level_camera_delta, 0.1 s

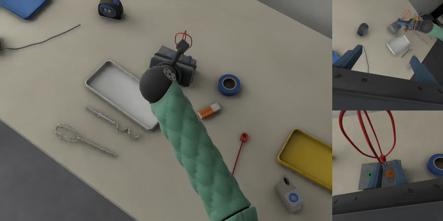R 54 993 694, 31 57 76, 93 0 -37, 25. L -408 800 813, 85 52 -10, 7 -30 -95, 110. Camera 1070, 1 88 47, 100 -1 0

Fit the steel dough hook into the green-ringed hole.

R498497497 L500500500500500500500
